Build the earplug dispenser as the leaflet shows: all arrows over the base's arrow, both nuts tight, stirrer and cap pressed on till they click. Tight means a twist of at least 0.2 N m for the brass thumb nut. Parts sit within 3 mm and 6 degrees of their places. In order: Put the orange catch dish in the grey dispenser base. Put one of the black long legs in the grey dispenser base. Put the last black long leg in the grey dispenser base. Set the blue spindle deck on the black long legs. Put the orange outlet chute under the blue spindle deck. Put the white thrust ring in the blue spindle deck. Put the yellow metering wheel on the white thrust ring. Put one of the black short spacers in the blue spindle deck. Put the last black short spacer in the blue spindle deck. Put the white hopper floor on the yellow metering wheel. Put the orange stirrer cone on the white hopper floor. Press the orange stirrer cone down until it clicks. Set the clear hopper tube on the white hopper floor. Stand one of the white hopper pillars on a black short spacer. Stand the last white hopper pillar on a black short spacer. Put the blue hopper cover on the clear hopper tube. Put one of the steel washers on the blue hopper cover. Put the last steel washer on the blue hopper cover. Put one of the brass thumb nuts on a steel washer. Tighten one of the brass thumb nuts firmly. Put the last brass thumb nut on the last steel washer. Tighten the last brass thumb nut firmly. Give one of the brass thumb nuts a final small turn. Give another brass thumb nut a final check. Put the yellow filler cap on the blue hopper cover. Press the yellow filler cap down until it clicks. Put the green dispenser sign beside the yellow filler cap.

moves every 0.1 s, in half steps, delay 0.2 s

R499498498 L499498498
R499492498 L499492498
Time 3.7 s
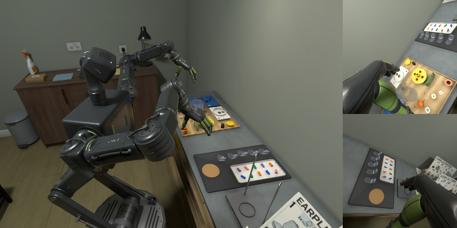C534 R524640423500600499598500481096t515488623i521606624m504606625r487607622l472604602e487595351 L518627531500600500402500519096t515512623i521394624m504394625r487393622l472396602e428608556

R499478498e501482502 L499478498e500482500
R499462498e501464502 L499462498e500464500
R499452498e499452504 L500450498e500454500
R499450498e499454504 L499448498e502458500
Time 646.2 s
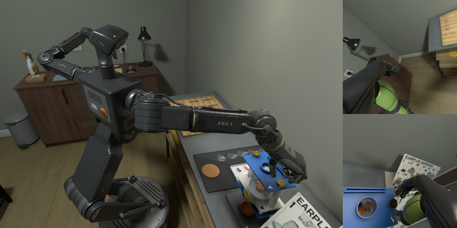C534 R586635352501600499595499467033t515523625i524570625m506570625r490540566l479540560e487578359 L386612597500600500433500426096t515512623i521394624m504394625r487393622l472396602e319593533

R498484504t500499500i500502500m500501500
R497470510
R493466529500502500500
R489474549500504502500m500501500
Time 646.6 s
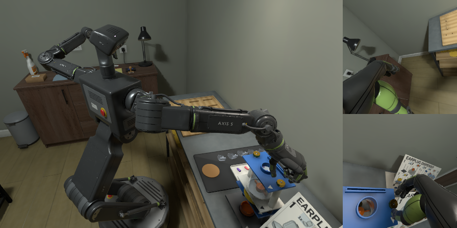C534 R586633353501600499594499467033t515522625i524571625m506571625r490540566l479540560e486577359 L386612597500600500433500426096t515512623i521394624m504394625r487393622l472396602e319593533

R485490574500504502500
R482504588500504502500e495476513
R483510592500506502500e500494504
R482514586500506502500e507514493
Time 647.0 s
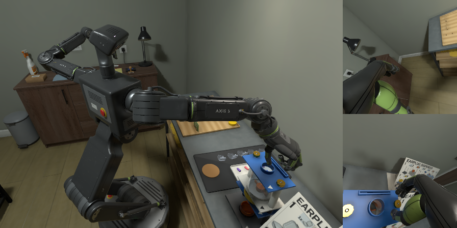C534 R583630364500600499594500465035t515522625i524572626m506572625r490540566l479540560e485571362 L386612597500600500433500426096t515512623i521394624m504394625r487393622l472396602e319593533

R485516572500504502500e511516493
R489518555e512502501
R493520537500502502500
R496520520
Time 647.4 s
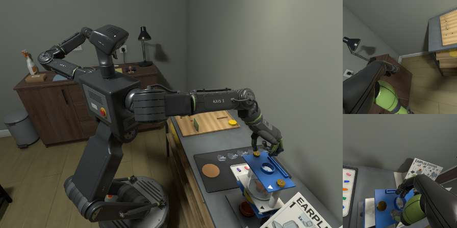C534 R579633382499600499592500461035t515522625i524572626m506572625r490540566l479540560e487573362 L386612597500600500433500426096t515512623i521394624m504394625r487393622l472396602e318593533

R499514508
hold
R502500502
hold
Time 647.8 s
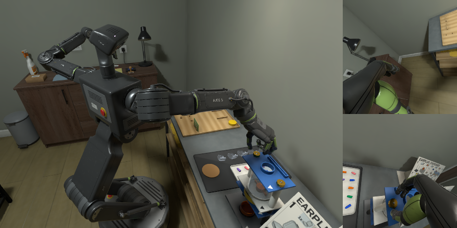C534 R578637385499600499592501460035t515522625i524572626m506572625r490540566l479540560e488573362 L386612597500600500433500426096t515512623i521394624m504394625r487393622l472396602e318593533

hold
hold
hold
R502500502
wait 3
R502510502
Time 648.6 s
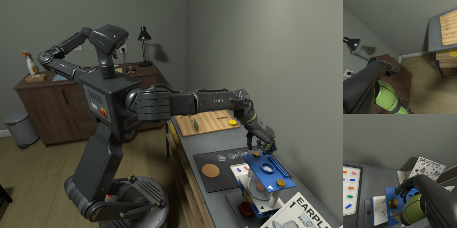C534 R578637385499600499592501461035t515522625i524572626m506572625r490540566l479540560e488573362 L386612597500600500433500426096t515512623i521394624m504394625r487393622l472396602e318593533

R502522502
R502524502
R502522500
R500512502
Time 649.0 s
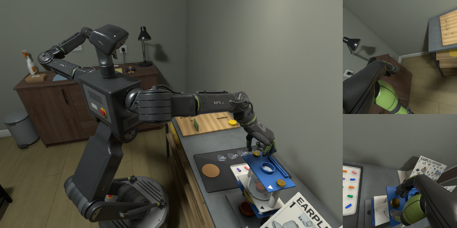C534 R579641385498600499592501461035t515522625i524572626m506572625r490540566l479540560e489573362 L386612597500600500433500426096t515512623i521394624m504394625r487393622l472396602e318593533

hold
hold
hold
Rt500506500i500495500m500495500
hold
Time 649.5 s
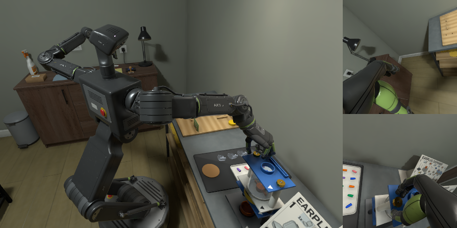C534 R578642385499600499592501461035t515522625i524572626m506572625r490540566l479540560e490574362 L386612597500600500433500426096t515512623i521394624m504394625r487393622l472396602e318593533

Rt500506500i500494500m500495500
Rt500505500i500494500m500495500
Rt500505500i500494500m500495500
Rt500500499i500494500m500495500
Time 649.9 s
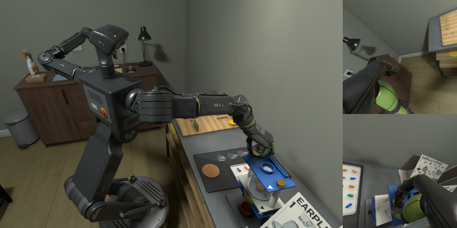C534 R578642385499600499592501461023t515528625i524566626m506566625r490540566l479540560e490574362 L386612597500600500433500426096t515512623i521394624m504394625r487393622l472396602e318593533

Rt500499500i500499500m500498500
R502500502t501516495i498492497m500494497r500500499l500500499
Rt503532488i497485494m499488494r500500497l500500497
Rt505542480i497480492m499482491
Rt506540481i497480492m499483492r500500497
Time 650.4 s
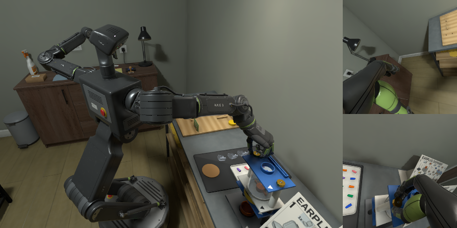C534 R578642385498600499592501461017t514531624i524562625m506562625r490540564l479540558e490574362 L386612597500600500433500426096t515512623i521394624m504394625r487393622l472396602e318593533

Rr500500497l501501498
Rm500482491l501501498
Rr500500497l501501498
Rr500500497l500500498
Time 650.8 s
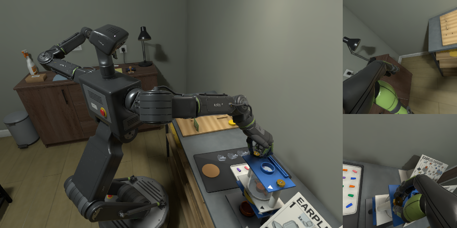C534 R578642385498600499592501461015t513532624i525561625m505562625r490540561l479541555e490574362 L386612597500600500433500426096t515512623i521394624m504394625r487393622l472396602e318593533

R504498500500504498500
R504498500500512498500t508538481r500501497l500500498
R504498500500518500500
R504498500500520500500
R504498500500520500500r500501499l500501498
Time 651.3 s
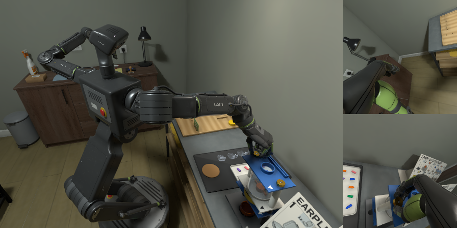C534 R578642385499600500590501456015t513532624i525561625m505562625r490541558l479541553e491573362 L386612597500600500433500426096t515512623i521394624m504394625r487393622l472396602e318593533

R502498498498520500500
R502498498498516500500
R502498498500512500500t512538481r499501499
R502498498500510500500
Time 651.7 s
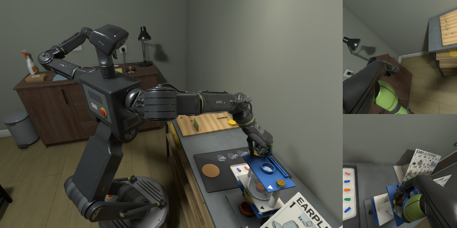C534 R578642385499600499583500444014t510532624i525560625m505563625r490542557l478542551e493572364 L386612597500600500433500426096t515512623i521394624m504394625r487393622l472396602e318593533

R502498498500510500500t514538481
R502498498500508500500
R502500500500498500500
Rt515538480i495482492m500480490
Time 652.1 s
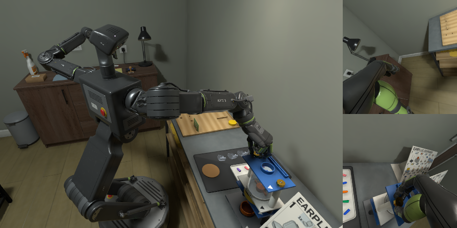C534 R579642385499600500580501440014t510532624i525559625m505563625r490543556l478542551e494572364 L386612597500600500433500426096t515512623i521394624m504394625r487393622l472396602e318593533

hold
hold
hold
R502500502500514500500t515539480
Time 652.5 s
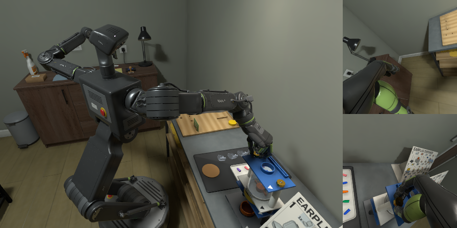C534 R579642385499600500581500441015t511532624i525561625m507563625r490543556l478542551e494572364 L386612597500600500433500426096t515512623i521394624m504394625r487393622l472396602e318593533

R502500504500526500500
R502500504500520500500
hold
Rt516539480
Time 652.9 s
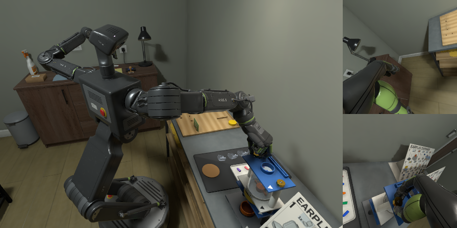C534 R578642385499600500574500432016t511532624i524561625m508563625r490543556l478542551e496572365 L386612597500600500433500426096t515512623i521394624m504394625r487393622l472396602e318593533

hold
R502500504500504500500
R502500504500514500500
R503500506500524500500
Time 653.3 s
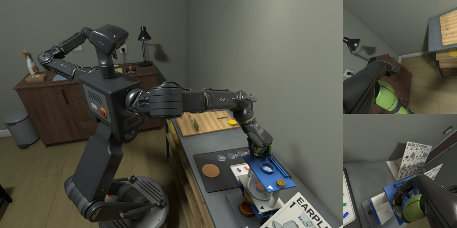C534 R578642385500600500572500430016t512532624i524562625m508563625r490543556l478542551e496572365 L386612597500600500433500426096t515512623i521394624m504394625r487393622l472396602e318593533

R503500506500520502500t517539479i497479491
hold
hold
R502500504t509537481i494480491
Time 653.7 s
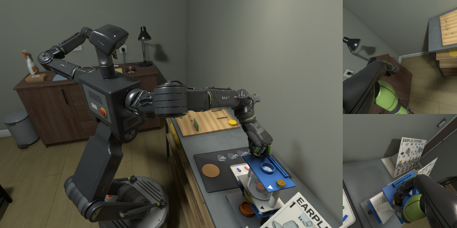C534 R579642385499600500564500423011t525535623i526559625m508563625r490543556l478542551e499572367 L386612597500600500433500426096t515512623i521394624m504394625r487393622l472396602e318593533

Rt492521489i495486494m498482492
R493496509500500500500t491517491
Ri497486495
R496496504t493518490i498485494m499486493
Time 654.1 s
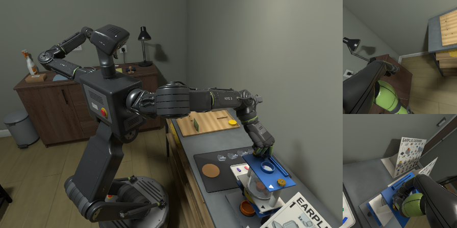C534 R580642385500600500564500423000t528552617i522555623m506556623r490543556l478542551e500572367 L386612596500600500433500426096t515512623i521394624m504394625r487393622l472396602e318593533

Ri498484494
Rt493519489i499483493m498486493
Rt493520488
Ri500482492m498487494
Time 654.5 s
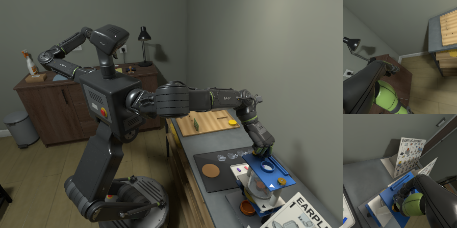C534 R580642384499600499564500423000t527553618i520555624m507553622r490543556l478542551e500572367 L386612597500600500433500426096t515512623i521394624m504394625r487393622l472396602e318593533

Rt492521488
hold
R500498504500500500500t491520487i495482492
Rt491520486
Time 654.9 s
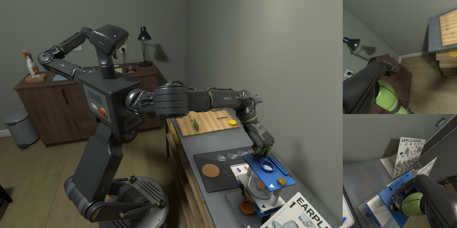C534 R579642384499600499564500423000t530552618i525556625m503548621r490543556l478542551e500572367 L386612596500600500433500426096t515512623i521394624m504394625r487393622l472396602e318593533

Rt492519486i495482493
Rt493517487
Rt495515488
Rt497508492i502486495m502495497l500500501
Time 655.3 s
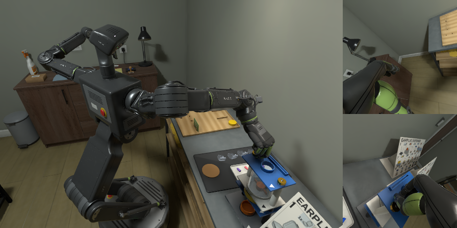C534 R580642383499600499563500423000t526557615i516554624m503546620r490543556l478542551e500572367 L386612596500600500433500426096t515512623i521394624m504394625r487393622l472396602e318593533

Rt493491501i504499500m502505501r500499502l501499503
Rt491470506i504514503m501519504r500498505l501498507
Rt491464506i504521504m501525504r500498509l501498505
Rt490466507i502520504m501523504
Rt491467508i502511501m501511502l500500502
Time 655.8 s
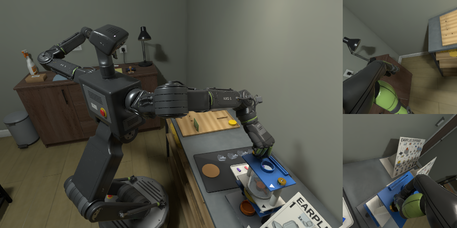C534 R580641384500600499564499423000t524548615i519560626m505557623r490541560l479540555e500572367 L386612597500600500433500426096t515512623i521394624m504394625r487393622l472396602e318593533

Rt492473506i502503499r500500502l500500502
Rt491475506i502502499m500499500
Rt491478505i501499498l500500502
Rt491481505i501499499
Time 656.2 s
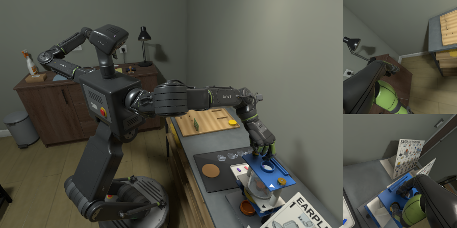C534 R580640384501600500563499423031t518528620i522574628m506573626r490540566l478539558e499571367 L386612597500600500433500426096t515512623i521394624m504394625r487393622l472396602e318593533

Ri501498499
Rt491481503i501499499
Rt491480502
Rt490479502
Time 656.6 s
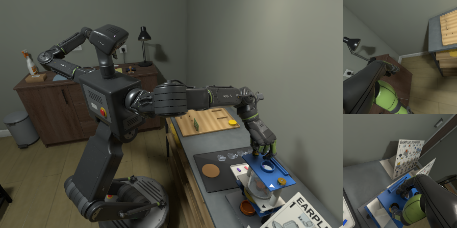C534 R580639384501600500563500422030t517528623i523573626m506572625r490540566l478539560e499571367 L386612597500600500433500426096t515512623i521394624m504394625r487393622l472396602e318593533

Ri500499499
Rt489478502
Rt489477501
R495520507t489476500
R495516509498498504500t489475500
R499508506498500502500t490477499
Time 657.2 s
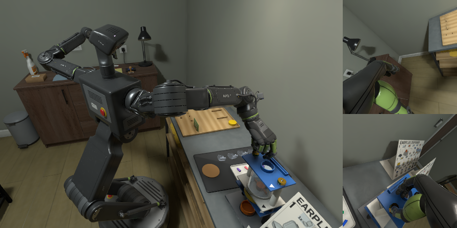C534 R580639384501600500563500422029t516528625i523571625m506572625r490540566l478539560e499571367 L386612597500600500433500426096t515512623i521394624m504394625r487393622l472396602e318593533

R508486499t504506500
R506478499500500498500t508515500
R502476500t508516499
R502480500t505510499
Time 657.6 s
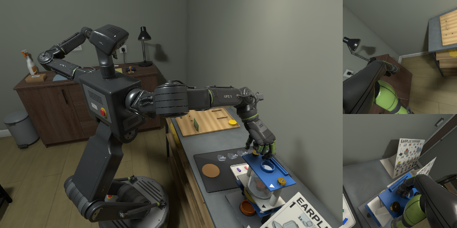C534 R580638384500600500563500422045t510512626i523571625m506572625r490540566l478539560e499571367 L386612597500600500433500426096t515512623i521394624m504394625r487393622l472396602e318593533

R502490502
hold
hold
R497504506498510500500
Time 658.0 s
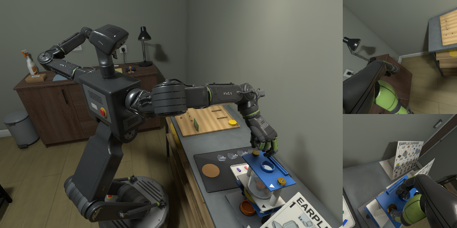C534 R581636384501600500563500422035t515521625i523571625m506572625r490540566l478539560e498571367 L386612597500600500433500426096t515512623i521394624m504394625r487393622l472396602e318593533

R491508509498518502500
R489510511498520502500
R491508511498518502500
R495504507500512502500
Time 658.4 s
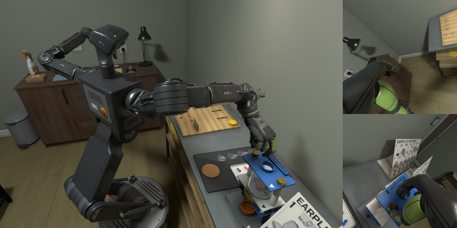C534 R579637385500600499555500416035t515522625i523571625m506572625r490540566l478539560e501570368 L386612597500600500433500426096t515512623i521394624m504394625r487393622l472396602e318593533

R498502502
hold
hold
hold
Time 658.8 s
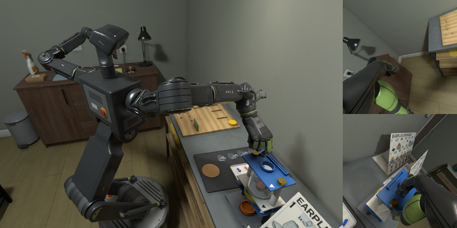C534 R578638386499600499550500413035t515522625i523571625m506572625r490540566l478539560e502570369 L386612597500600500433500426096t515512623i521394624m504394625r487393622l472396602e318593533

hold
R502506502
R500514502
R500516502
R502512502
R502508502
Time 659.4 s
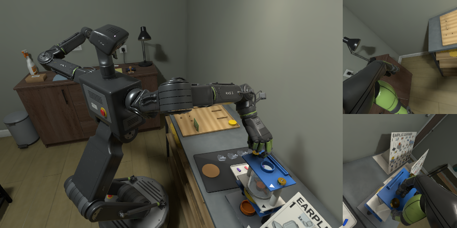C534 R578640386499600500550500414035t515522625i523571625m506572625r490540566l478539560e503571369 L386612597500600500433500426096t515512623i521394624m504394625r487393622l472396602e318593533

R500506502
hold
hold
hold
